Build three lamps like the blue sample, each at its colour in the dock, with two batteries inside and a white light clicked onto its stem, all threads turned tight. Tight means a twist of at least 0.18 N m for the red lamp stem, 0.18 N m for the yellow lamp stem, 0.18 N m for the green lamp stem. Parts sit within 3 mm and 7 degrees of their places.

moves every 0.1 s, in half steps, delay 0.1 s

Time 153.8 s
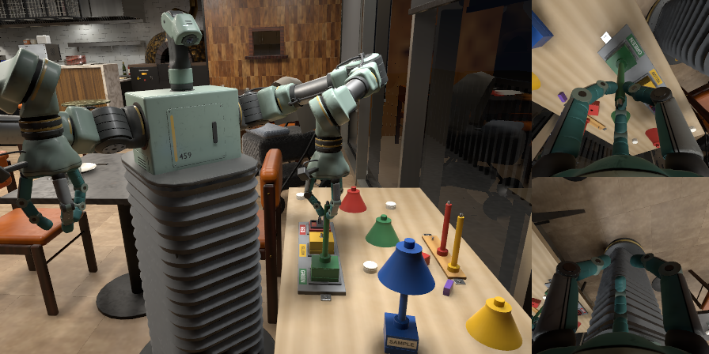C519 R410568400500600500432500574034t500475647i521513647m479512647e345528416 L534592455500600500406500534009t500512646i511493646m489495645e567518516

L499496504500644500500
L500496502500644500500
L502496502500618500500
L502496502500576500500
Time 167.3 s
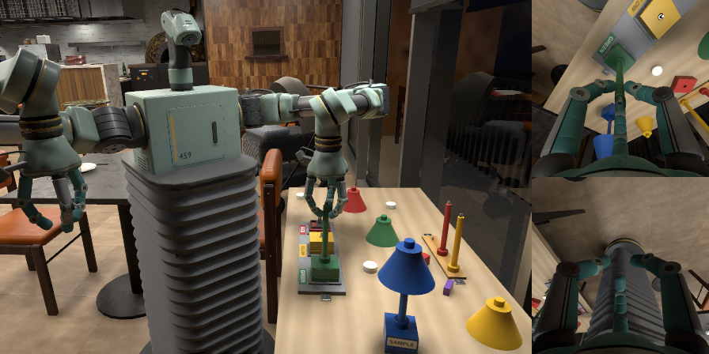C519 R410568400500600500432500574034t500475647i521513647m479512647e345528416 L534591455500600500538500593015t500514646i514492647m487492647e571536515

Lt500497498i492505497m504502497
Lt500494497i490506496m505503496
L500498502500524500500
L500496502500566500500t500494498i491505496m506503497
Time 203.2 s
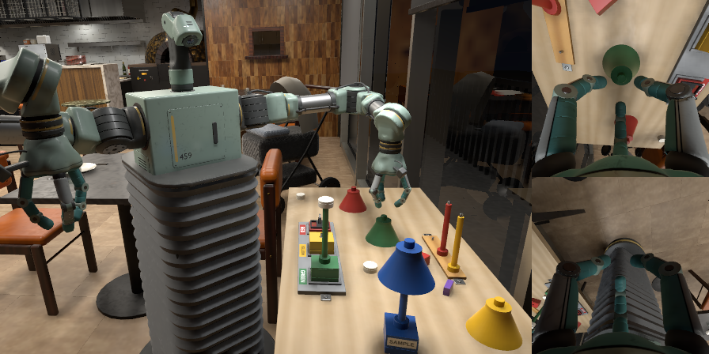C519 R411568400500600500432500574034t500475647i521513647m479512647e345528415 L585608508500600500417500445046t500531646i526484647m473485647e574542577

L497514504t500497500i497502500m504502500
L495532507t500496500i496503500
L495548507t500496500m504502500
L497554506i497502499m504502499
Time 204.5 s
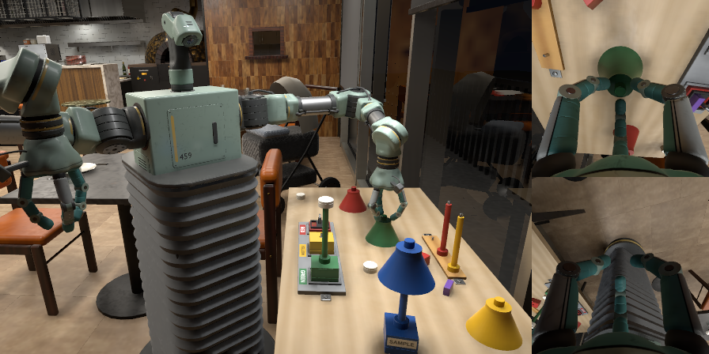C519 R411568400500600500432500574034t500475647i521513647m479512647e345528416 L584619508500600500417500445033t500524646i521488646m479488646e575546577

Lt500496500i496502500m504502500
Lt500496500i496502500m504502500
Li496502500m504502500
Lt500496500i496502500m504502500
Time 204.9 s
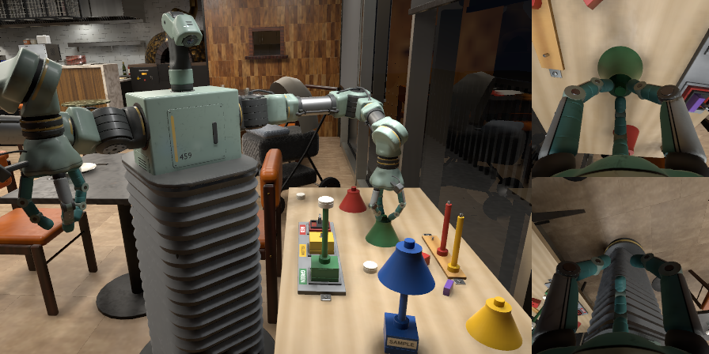C519 R411568400500600500432500574034t500475647i521513647m479512647e345528415 L584619508500600500417500445023t500519646i517490646m484491646e575546577

Lt500496500i496502500m504502500
Li496502500m504502500
Lt500501500i500501500m504503500
Lt500499500i498501499m501501499
Lt500493497i491506495m508505495
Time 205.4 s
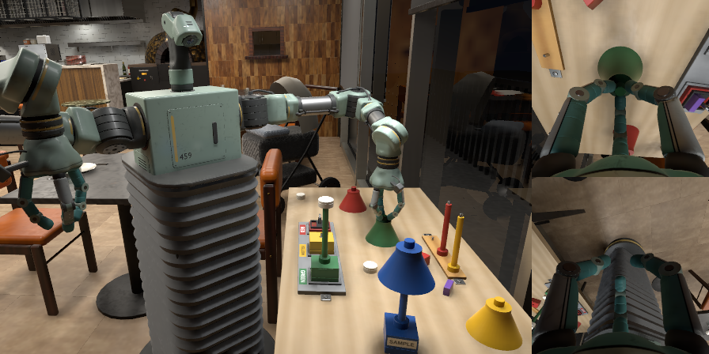C519 R411568400500600500432500574034t500475647i521513647m479512647e345528415 L584619508500600500417500445016t500516647i514492647m487493647e575546577

Lt500488494i485509491m513507491
Lm514507492
Lm513507493
hold
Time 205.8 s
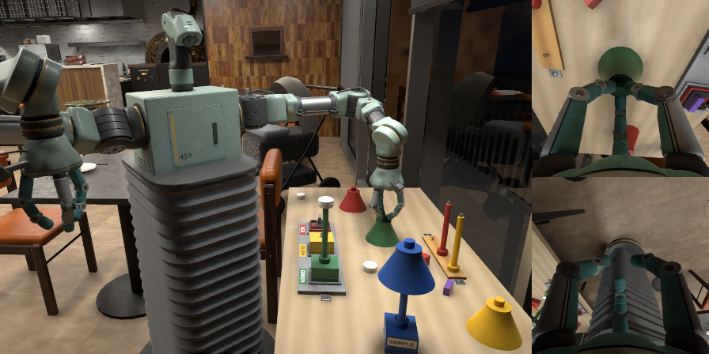C519 R411568400500600500432500574034t500475647i521513647m479512647e345528415 L584619508500600500417500445013t500515646i513492646m489494646e575546577

hold
L498470500
L494440497
L486406487e502470492
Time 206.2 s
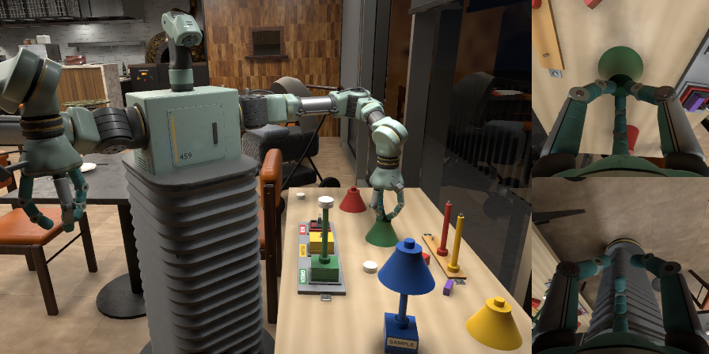C519 R411568400500600500432500574034t500475647i521513647m479512647e345528415 L584619508500600500417500445013t500515646i513492646m489494646e575545577

L474390477e504458478
L461382460t500488494i485510491m514508491e509456465
L449386449t500487494i483511490m516509490e510450447
L440390442t500485493i481512488m518510488e511452433
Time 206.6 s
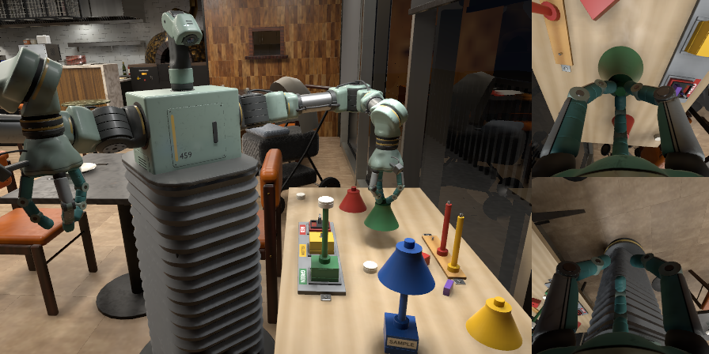C519 R411568400500600500432500574034t500475647i521513647m479512647e345528415 L581603505500600499417500445013t500515646i513493646m489494646e575540576

L435396437
L431400434
L428404431
L427410427
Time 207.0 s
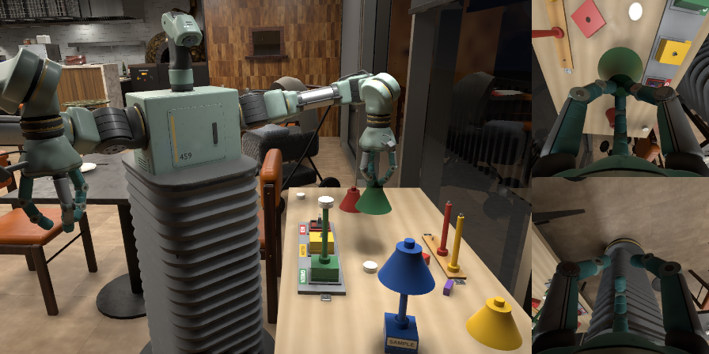C519 R411568400500600500432500574034t500475647i521513647m479512647e345528416 L571585494500600500417500445012t500515646i512493646m489494646e576532565

L425414424
L421418422
L419422421
L418426419
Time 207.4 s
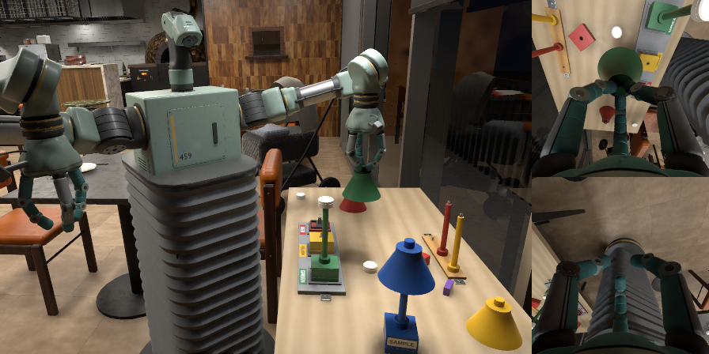C519 R411568400500600500432500574034t500475647i521513647m479512647e345528416 L559571482500600500417500445012t500515646i512493646m489494646e576523550

L418430419
L416438417
L418448419
L425468426
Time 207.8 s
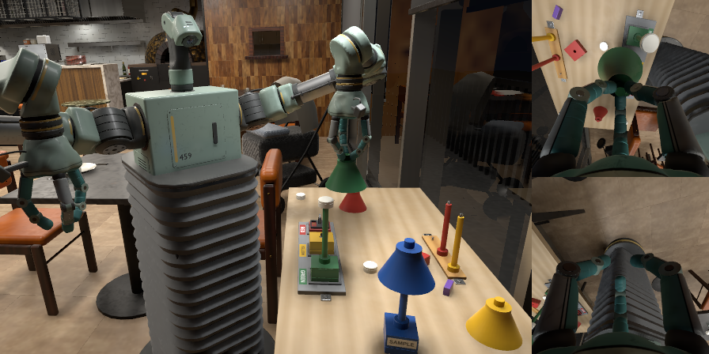C519 R411568400500600500432500574034t500475647i521513647m479512647e345528416 L545560468500600500417500445012t500515646i512493646m489494646e571514533

L436486439
L457512459
L476526479
L491526492
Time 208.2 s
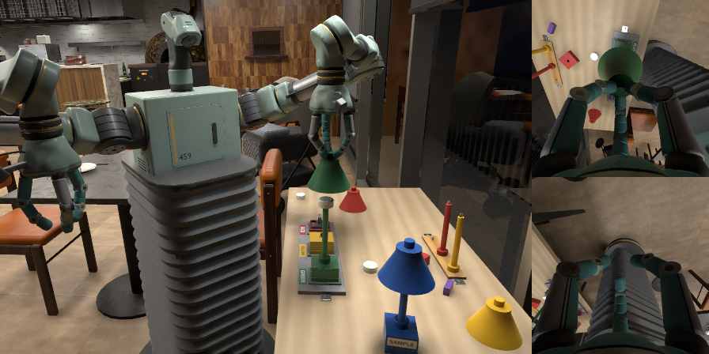C519 R410568399500600500432500574034t500475647i521513647m479512647e345528416 L534556457500600500417500445012t500515646i512493646m489494646e565510519

L498514500
hold
hold
hold
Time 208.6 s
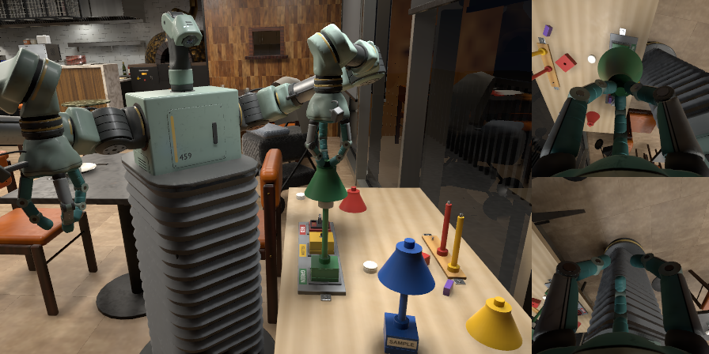C519 R411568400500600500432500574034t500475647i521513647m479512647e345528416 L533560455500600500417500445012t500515646i512493646m489494646e566512517

hold
hold
L501498504
L503498507
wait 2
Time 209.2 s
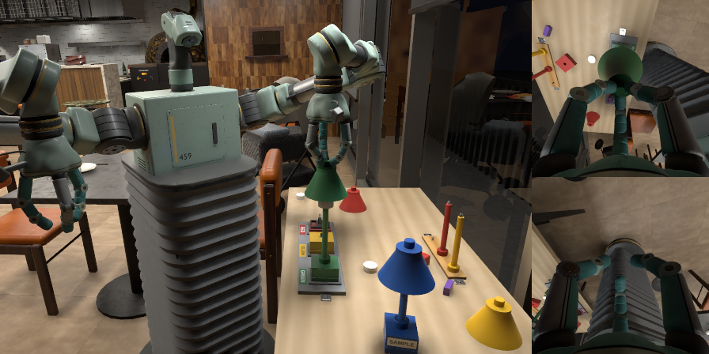C519 R410568400500600500432500574034t500475647i521513647m479512647e345528416 L533560456500600500417500445012t500515646i512493646m489494646e566513517

Lt500485492i482513488m517509489
hold
hold
L503532505498500502500
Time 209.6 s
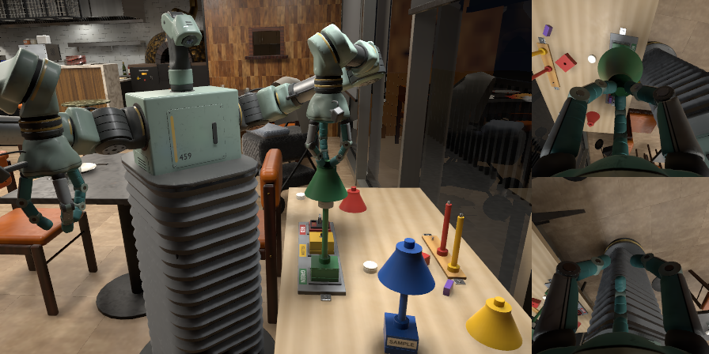C519 R410568400500600500432500574034t500475647i521513647m479512647e345528416 L533560456500600500417500445012t500515646i512493646m489494645e566513517

L505566505
L505586505496498501500
L504580503
L500562502
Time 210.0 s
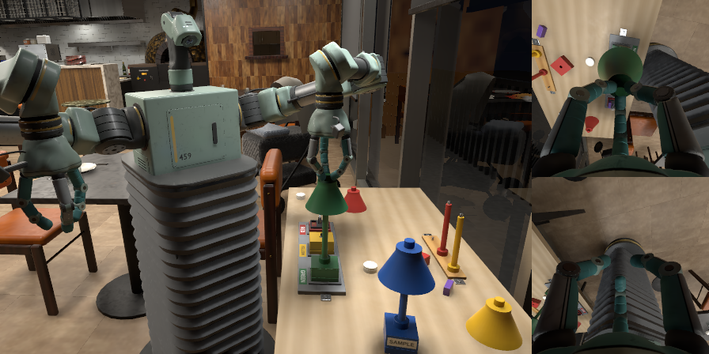C519 R410568400500600500432500574034t500475647i521513647m479512647e345528416 L534570456499600498417499444012t500515646i513493646m489494645e568518518

L499546504500500500500
L499530504
L499518504
hold
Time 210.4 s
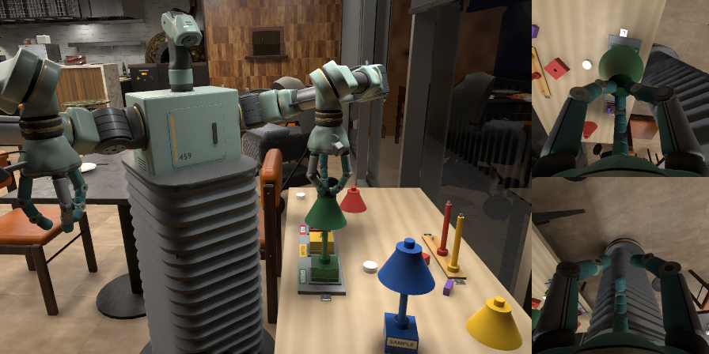C519 R410568400500600500432500574034t500475647i521513647m479512647e345528416 L534578456499600498417498444012t500515646i513493646m489494645e570524517

L502504502
hold
hold
hold
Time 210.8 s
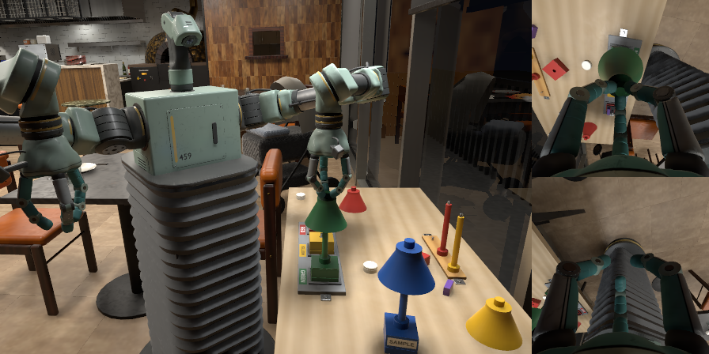C519 R410568400500600500432500574034t500475647i521513647m479512647e345528416 L534579456499600498417498444012t500515646i513493646m489494645e570525517

R504482501 Lt500488494i486510492m513507493
R509472498 Lt500496498i495504498m504503498
R511476494 Lt500501500i501500500m499500500
R513490494 Lt500502500i502499500m498499500
R511498496 Lt500503500i503498500m498498500
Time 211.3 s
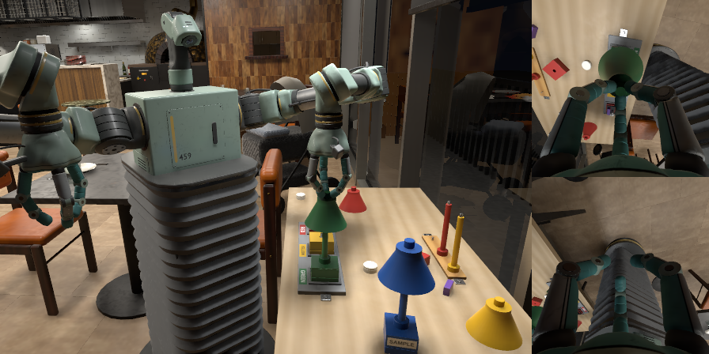C519 R411565399500600500432500574034t500475647i521513647m479512647e346526415 L534579456499600498417498444014t500516646i513492647m488494646e570525517

Lt500504500i503498500m497498500
Lt500506500i505497500m494496500
Lt500504500
hold
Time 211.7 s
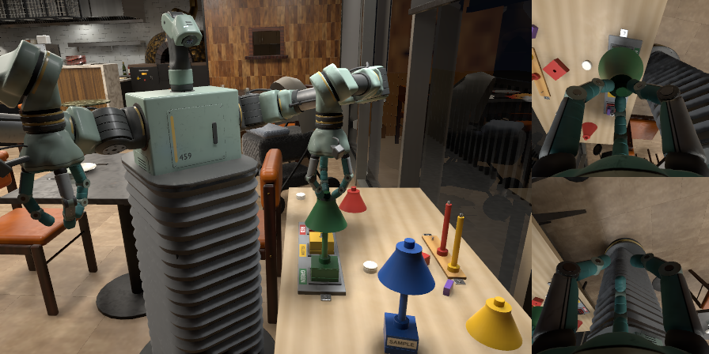C519 R413565398500600500432500574034t500475647i521513647m479512647e347526414 L534579456499600498417498444023t500521646i517490646m485491646e570525517

L499494504
L499478504
L503456507
L512434523
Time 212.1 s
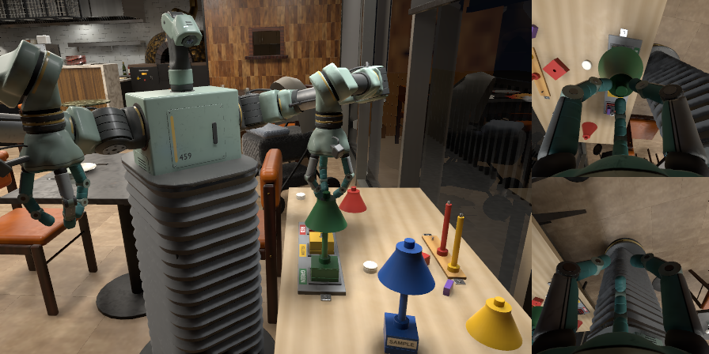C519 R413565398500600500432500574034t500475647i521513647m479512647e347526414 L534579456499600498417499444029t500523646i519489646m481489646e570525517

L525420548
L542422577
L556434600
L567450617502500500500
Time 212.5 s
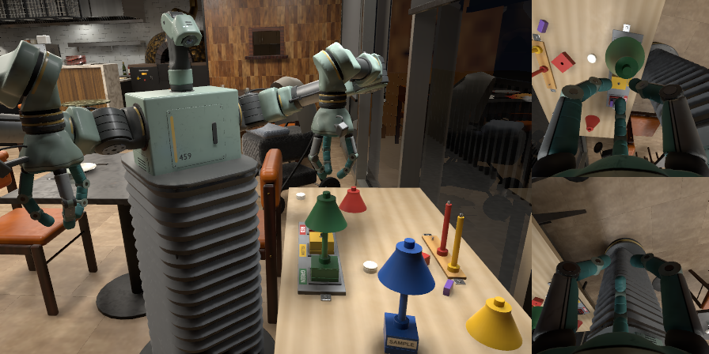C519 R413565398500600500432500574034t500475647i521513647m479512647e347526414 L537567461500600498417498444029t500523646i520489646m481489646e571518525

L572464624
L571474626
L571484626
L569496625502500498500
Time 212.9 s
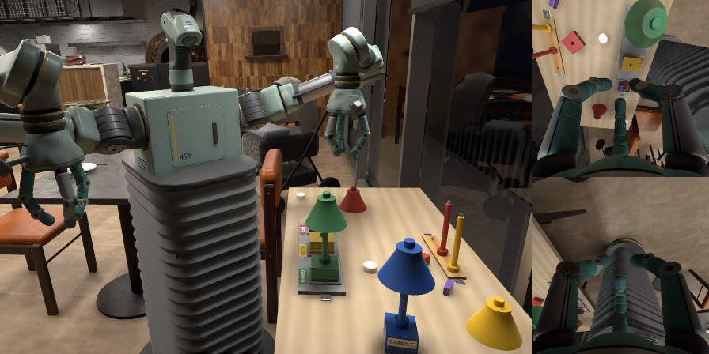C519 R413565398500600500432500574034t500475647i521513647m479512647e347526414 L549560481499600498417498444029t500523646i520489646m481489646e574516546

L568506621
L559518607
L550528587
L535538562
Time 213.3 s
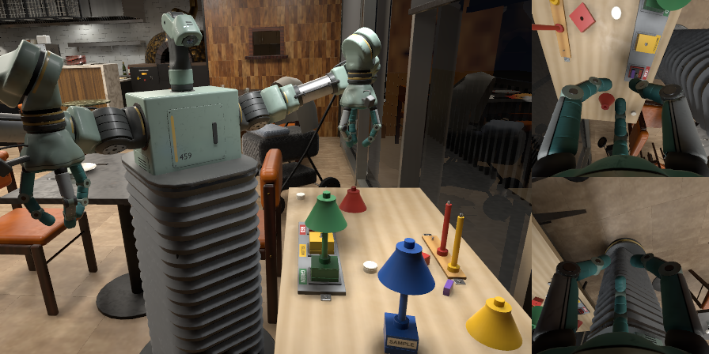C519 R413565398500600500432500574034t500475647i521513647m479512647e347526414 L561561500500600499417499444029t500523646i520489646m481489646e573521568

L523540541
L510530522
L502514511502500498500
L499504504
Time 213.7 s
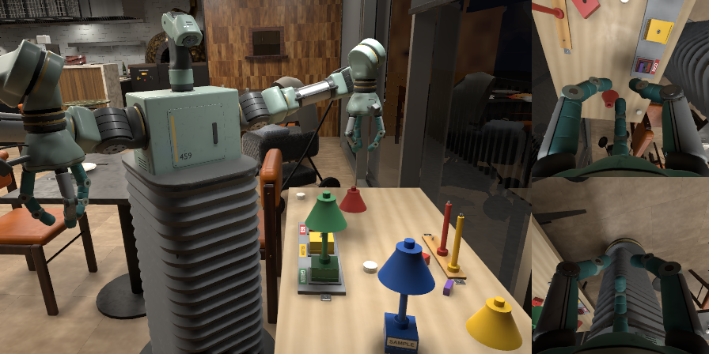C519 R413565398500600500432500574034t500475647i521513647m479512647e347526414 L566567509500600499417499444029t500523646i520489646m481489646e573527577

L498498502
L498498502500500500500
hold
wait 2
R498498502 L498496500
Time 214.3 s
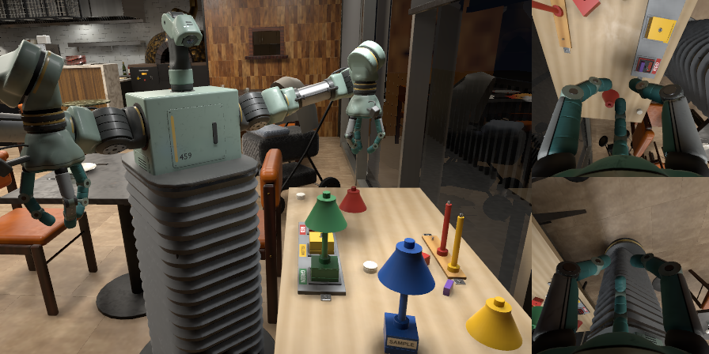C519 R413565398500600500432500574034t500475647i521513647m479512647e347526414 L566568509500600500417500444029t500523646i520489646m481489646e573528577

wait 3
L498498502
hold
hold
B500500502
B500500507
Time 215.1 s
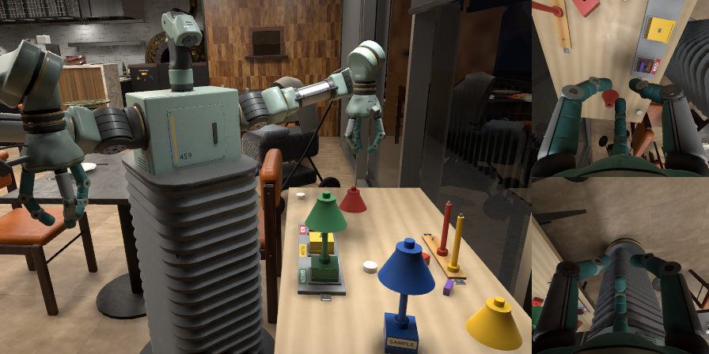C519 R413565398500600500432500574034t500475647i521513647m479512647e347526414 L565568509500600500417500444029t500523646i520489646m481489646e573527576

B500500514
B500500522
B500500529
B500500537
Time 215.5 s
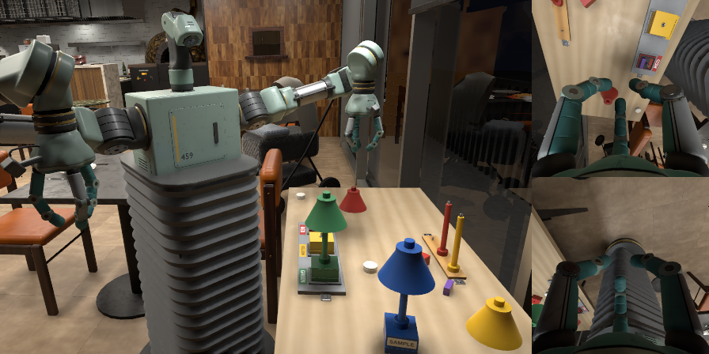C519 R419565397500600500429500570034t500475647i521513647m479512647e352526411 L566568515500600500420500440029t500523646i520489646m481489646e571527582

B500500544
B500500550
B500500556
B500501562
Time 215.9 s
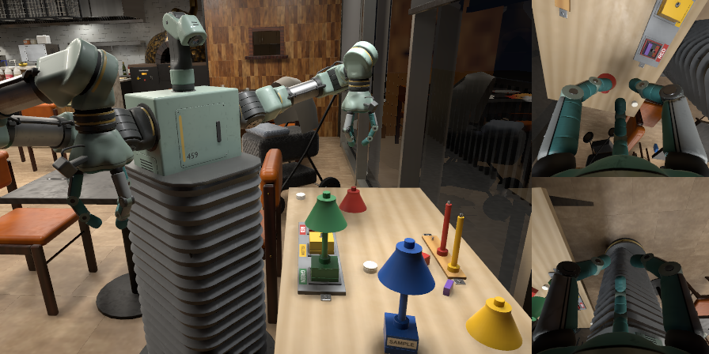C519 R437565396500600500420500560034t500475647i521513647m479512647e367526401 L566568533500600500429500430029t500523646i520489646m481489646e563527598

B500501567
B500500571
B500500575
B500500579
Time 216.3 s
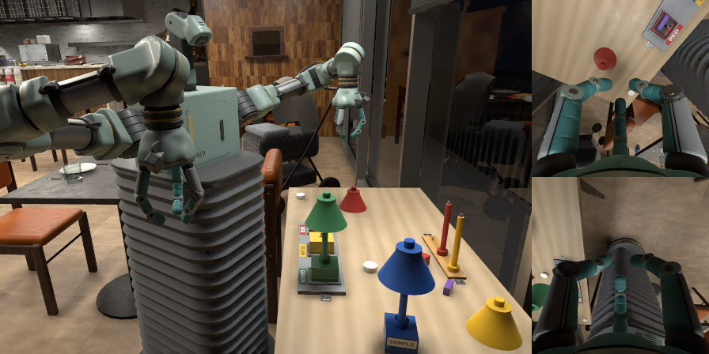C519 R464565399500600500410500543034t500475647i521513647m479512647e393526390 L563568559500600500444500417029t500523646i520489646m481489646e547527621

B500500582
B500500584
B500501585
B500501585
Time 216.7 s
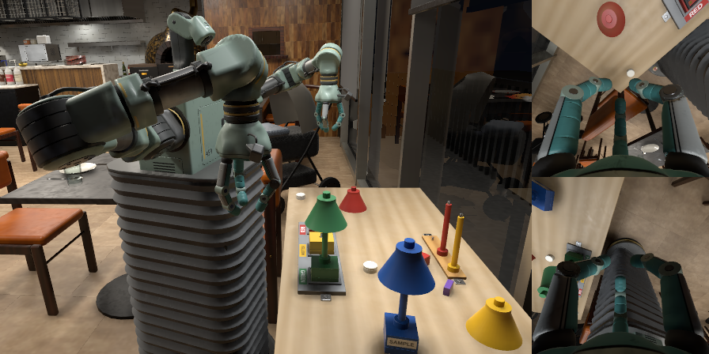C519 R494565409500600500402500519034t500475647i521513647m479512647e427526383 L551568588500600500466500406029t500523646i520489646m481489646e521527645

B500500585
B500500585
B500500584
B500500581
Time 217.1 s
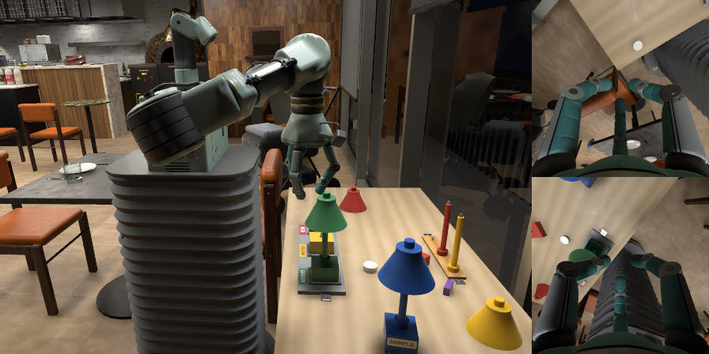C519 R522565427500600500400500494034t500475647i521513647m479512647e463526385 L532568615500600500491500400029t500523646i520489646m481489646e488527662

B500500578
B501500575
B501500571
B500501565
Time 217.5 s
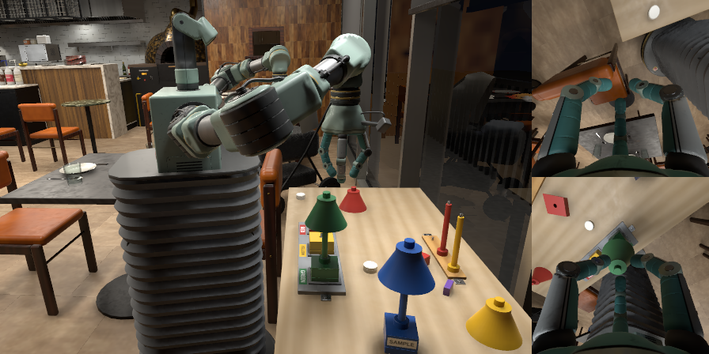C519 R543565449500600500404500471034t500475647i521513647m479512647e496526395 L510568635500600500514500401029t500523646i520489646m481489646e456527670

B500501560
B500500555
B500500549
B500500542
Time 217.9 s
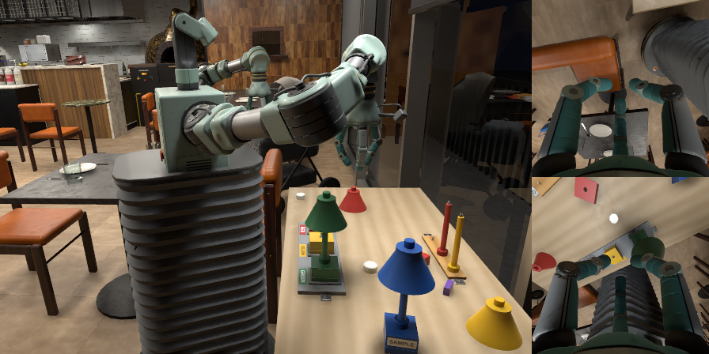C519 R555565469500600500411500455034t500475647i521513647m479512647e519526408 L490568646500600500531500405029t500523646i520489646m481489646e429527671

B500500535
B500500528
B500500520
B500500512
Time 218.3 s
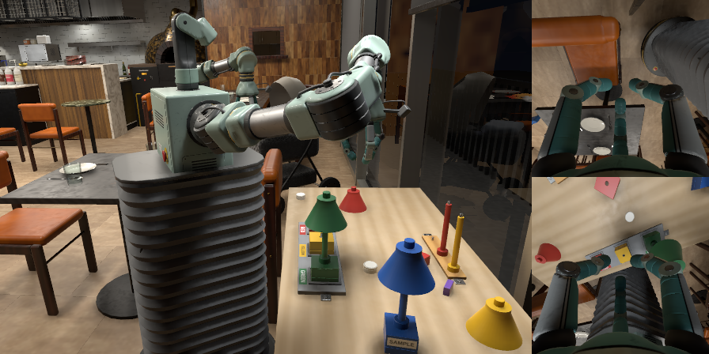C519 R560565480500600500415500447034t500475647i521513647m479512647e531526418 L478568650500600500540500408029t500523646i520489646m481489646e414527670

B500500505
hold
hold
R513492484500518500500t500499500i501500500m499501500
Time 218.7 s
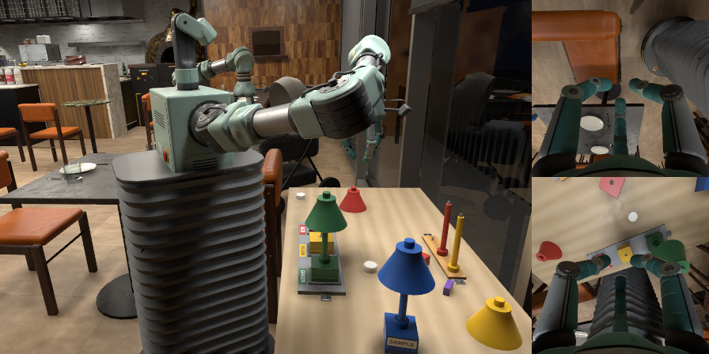C519 R560565482500600500416500445034t500475647i521513647m479512647e534526420 L476568651500600500541500409029t500523646i520489646m481489646e411527669

R530490469500538500500
R555510447500556500500
R570538432500566500500m499500500
R580566424500566500500
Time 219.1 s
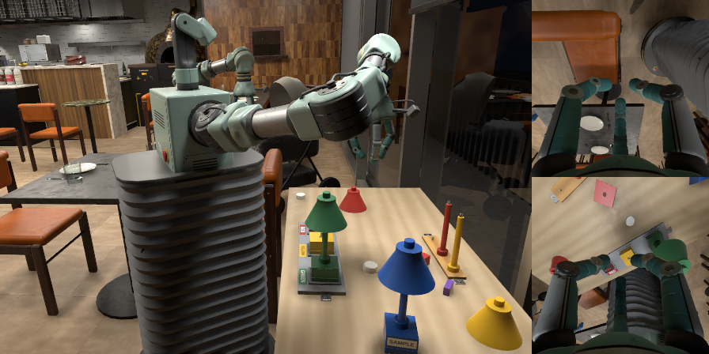C519 R566565477500600500407500464035t500474647i522513647m478513647e533527419 L476568651500600500541500409029t500523646i520489646m481489646e411527669

R580580422500564500500
R580588424500560498500
R575592427498558498500
R575596429498556498500
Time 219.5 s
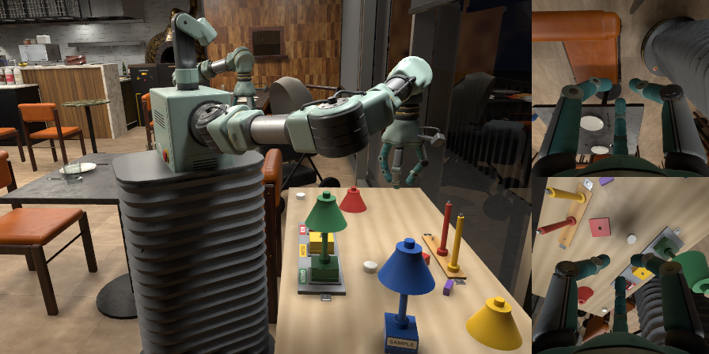C519 R580579464499600501400499500036t500474647i522513647m478513647e531534416 L476568651500600500541500409029t500523646i520489646m481489646e411527669

R572598430498554498500
R570602432500554498500
R567604436500554498500
R562606441500554498500
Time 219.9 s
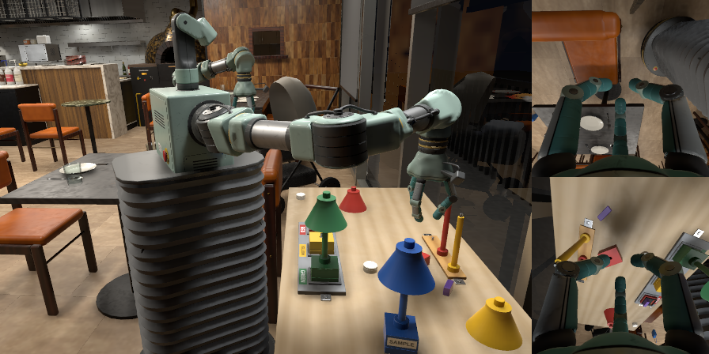C519 R592596453499600500405499532036t500474647i522513647m478513647e532539416 L476568651500600500541500409029t500523646i520489646m481489646e411527669

R557604446498550498500
R547598456498540498500
R535588466500526498500
R520574479500514498500
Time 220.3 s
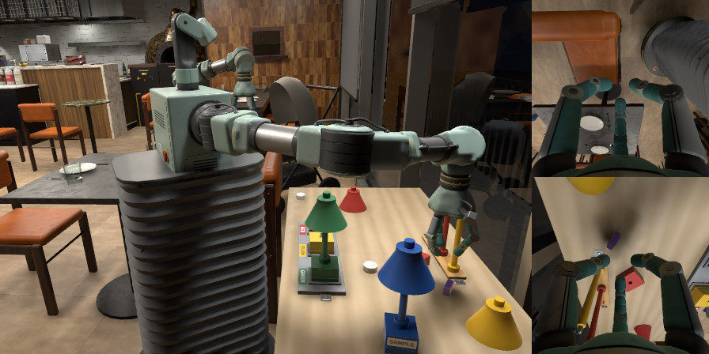C519 R602613444499600500417500556036t500474647i522513647m478513647e536545419 L476568651500600500541500409029t500523646i520489646m481489646e411527669

R510558490500508498500e515514515
R503536496e512508512
hold
hold
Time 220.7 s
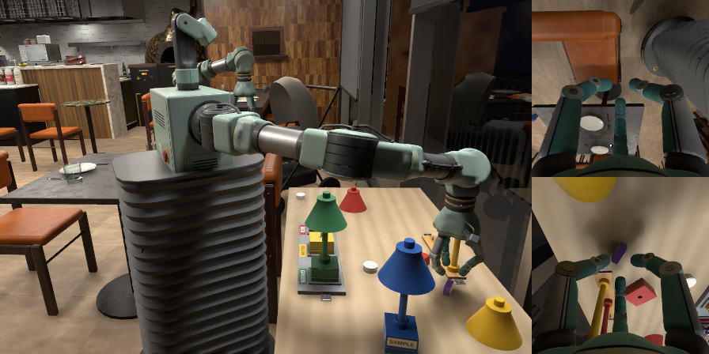C519 R604623442500600500420500560036t500474647i522513647m478513647e538548421 L476568651500600500541500409029t500523646i520489646m481489646e411528669

hold
hold
R496514501
R495532503
R495548503
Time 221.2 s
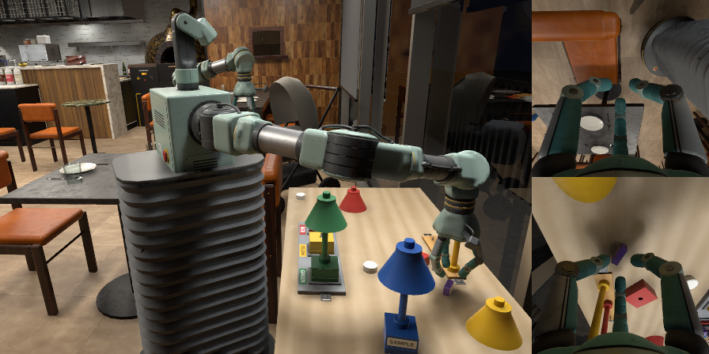C519 R604625442500600500420500560036t500474647i522513647m478513647e538548421 L476568651500600500541500409029t500523646i520489646m481489646e411527669

R497552504
R498544502
R498530502500500500500
R498514500
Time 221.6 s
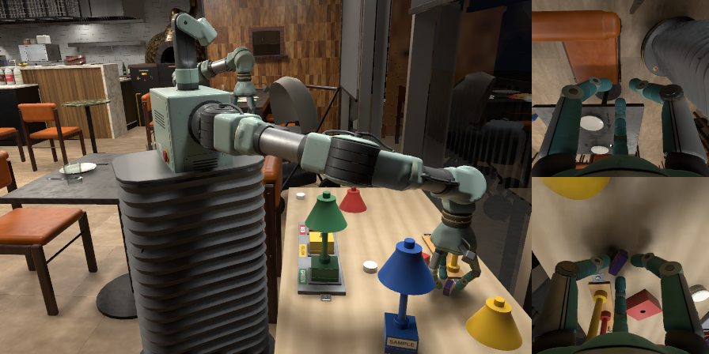C519 R604633442500600500420500560036t500474647i522513647m478513647e539551423 L476568651500600500541500409029t500523646i520489646m481489646e411527669

hold
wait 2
Rt500503501i497499501m503499501
hold
Rt500503501
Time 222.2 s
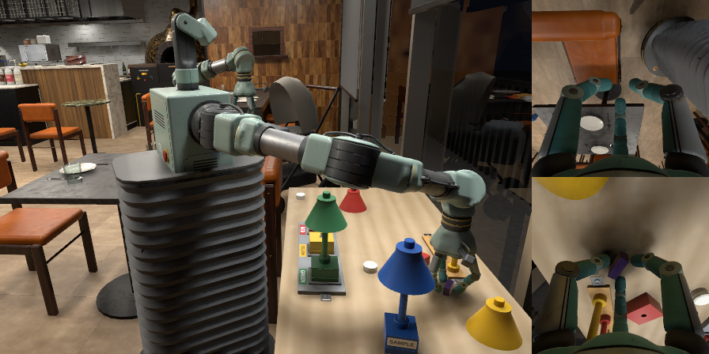C519 R604634442500600500420500560035t500475647i522513647m478513647e539552423 L476568651500600500541500409029t500523646i520489646m481489646e411527669

Rt500503501i497498500m503498500
Rt500503501i497498500m503498500
Rt500504500i497498500m503498500
Rt500505499i496498499m504498499
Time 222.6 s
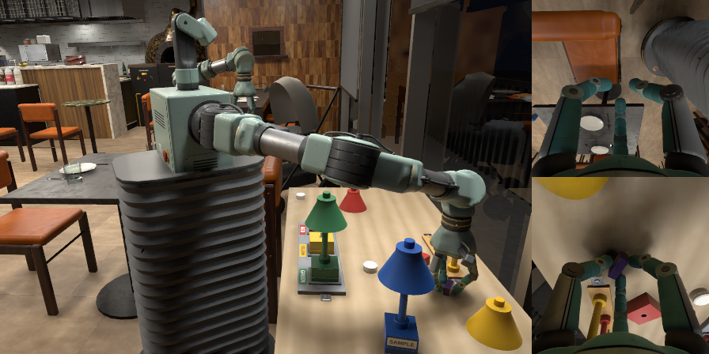C519 R604635442500600500420500560027t500479648i519511648m481511648e539552423 L476568651500600500541500409029t500523646i520489646m481489646e411527669

Rt500506499i496498499m504497499
Rt500506499i497498499
Rt500506499i497497499m504497499
Rt500507498i497496499m504496499
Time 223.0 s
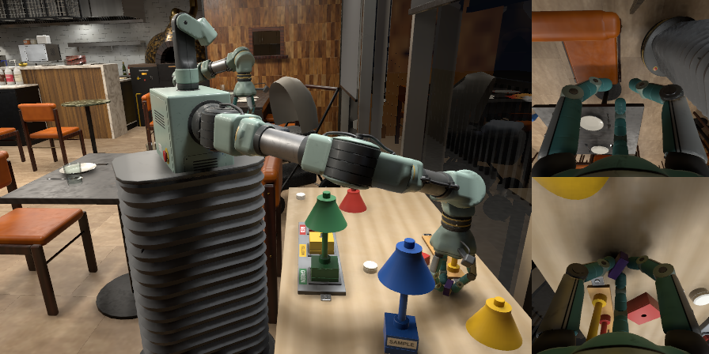C519 R604635442500600500420500560020t500483648i515510647m484510647e539552423 L476568651500600500541500409029t500523646i520489646m481489646e411527669

Rt500508497i498495499m504495498
Rt500510496i498494499m504493498
Rt500510495i498493498
R495484503500494500500i497493497m503493497
